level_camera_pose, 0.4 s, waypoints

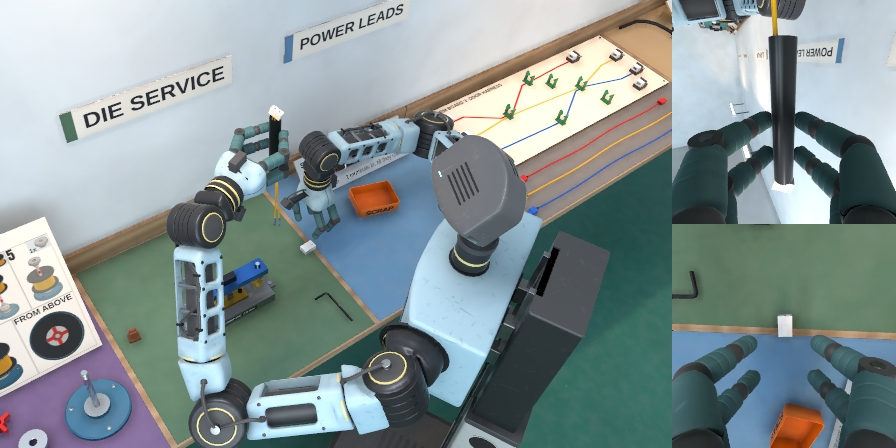R 57 1185 998, 1 100 0, -64 0 77, 46, tips 19 -31 131, 19 31 131, -19 31 131, -19 -31 131. L -34 798 846, 47 0 88, -88 0 47, 16, tips 19 16 131, 19 -17 131, -19 -17 131, -19 16 131. Base. Camera 1284, 7 76 64, 100 -9 0
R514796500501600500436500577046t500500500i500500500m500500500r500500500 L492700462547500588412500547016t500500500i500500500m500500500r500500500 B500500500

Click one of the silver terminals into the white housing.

R514808500500600500436500577034t500506500i500494500m500494500r500505500 L492700462547500588412500547002t500497499i500506498m500506498r500494498
